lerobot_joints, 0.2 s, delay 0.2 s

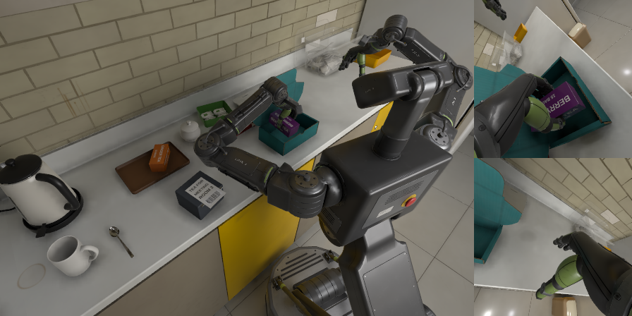R joints 114 63 -73 108 -94 97 -135, 449 -288 249, 0 0 -100, 100 0 0, 96, tips 15 -12 123, 21 106 124, 4 106 125, -13 107 122, -28 104 102. L joints 86 32 -66 111 83 -75 0, 440 12 111, 17 5 -98, -27 96 1, 50, tips 15 -12 125, 21 -76 125, 4 -77 125, -12 -77 121, -28 -76 109. Torso joints 366. Base. Camera -271 534 747, 66 -28 -69, -41 -91 -3
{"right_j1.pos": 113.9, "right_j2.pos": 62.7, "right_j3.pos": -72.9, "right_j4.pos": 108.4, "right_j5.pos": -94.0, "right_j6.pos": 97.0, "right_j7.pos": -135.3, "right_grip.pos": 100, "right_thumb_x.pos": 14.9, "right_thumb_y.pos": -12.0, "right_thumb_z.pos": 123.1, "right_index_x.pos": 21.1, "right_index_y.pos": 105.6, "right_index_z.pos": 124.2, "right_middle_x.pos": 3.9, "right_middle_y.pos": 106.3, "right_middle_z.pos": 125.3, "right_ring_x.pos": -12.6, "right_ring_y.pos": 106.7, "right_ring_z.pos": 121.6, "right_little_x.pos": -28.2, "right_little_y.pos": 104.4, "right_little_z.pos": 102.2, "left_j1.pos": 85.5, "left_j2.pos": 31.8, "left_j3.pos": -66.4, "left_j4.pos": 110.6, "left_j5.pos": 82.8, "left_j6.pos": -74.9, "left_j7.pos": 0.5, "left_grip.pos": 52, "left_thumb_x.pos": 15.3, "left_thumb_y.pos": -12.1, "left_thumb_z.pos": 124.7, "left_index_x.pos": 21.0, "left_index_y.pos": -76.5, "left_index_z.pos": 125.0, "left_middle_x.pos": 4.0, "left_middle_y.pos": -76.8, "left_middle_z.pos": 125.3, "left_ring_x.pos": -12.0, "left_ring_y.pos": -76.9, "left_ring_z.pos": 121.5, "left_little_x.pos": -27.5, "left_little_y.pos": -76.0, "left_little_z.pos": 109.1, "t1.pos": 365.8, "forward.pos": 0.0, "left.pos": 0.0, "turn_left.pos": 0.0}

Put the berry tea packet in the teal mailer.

{"right_j1.pos": 113.9, "right_j2.pos": 62.7, "right_j3.pos": -72.9, "right_j4.pos": 108.4, "right_j5.pos": -94.0, "right_j6.pos": 97.0, "right_j7.pos": -135.3, "right_grip.pos": 100, "right_thumb_x.pos": 14.9, "right_thumb_y.pos": -12.0, "right_thumb_z.pos": 123.1, "right_index_x.pos": 21.1, "right_index_y.pos": 105.6, "right_index_z.pos": 124.3, "right_middle_x.pos": 3.9, "right_middle_y.pos": 106.3, "right_middle_z.pos": 125.3, "right_ring_x.pos": -12.6, "right_ring_y.pos": 106.7, "right_ring_z.pos": 121.6, "right_little_x.pos": -28.2, "right_little_y.pos": 104.3, "right_little_z.pos": 102.2, "left_j1.pos": 81.1, "left_j2.pos": 33.2, "left_j3.pos": -70.0, "left_j4.pos": 111.0, "left_j5.pos": 78.4, "left_j6.pos": -70.1, "left_j7.pos": -1.1, "left_grip.pos": 36, "left_thumb_x.pos": 15.0, "left_thumb_y.pos": -25.0, "left_thumb_z.pos": 123.7, "left_index_x.pos": 20.9, "left_index_y.pos": -70.5, "left_index_z.pos": 124.2, "left_middle_x.pos": 4.1, "left_middle_y.pos": -73.0, "left_middle_z.pos": 125.1, "left_ring_x.pos": -11.8, "left_ring_y.pos": -75.5, "left_ring_z.pos": 121.3, "left_little_x.pos": -27.2, "left_little_y.pos": -75.6, "left_little_z.pos": 109.1, "t1.pos": 365.8, "forward.pos": -0.1, "left.pos": 0.0, "turn_left.pos": 0.0}
